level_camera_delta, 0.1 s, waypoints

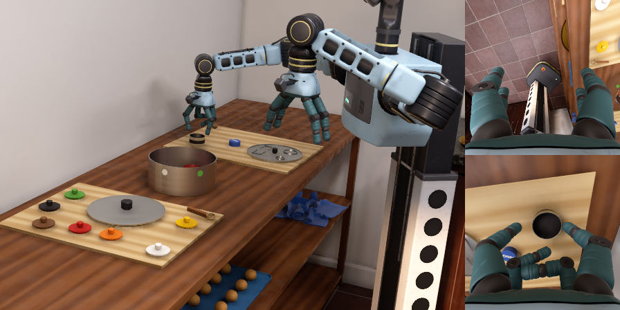R -64 684 2420, 0 100 -1, -85 0 53, 60, tips 19 -39 131, 19 38 131, -19 -19 83, -19 6 118. L 169 428 1545, 1 100 0, -78 0 63, 112, tips 19 66 131, 19 -66 131, -19 -66 131, -19 66 131. Base. Camera 1536, 2 30 95, 100 -6 0

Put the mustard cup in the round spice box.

R501503513501515501500t500500499i500500500m500498502r500504497 L500500500500501500500 B500499500
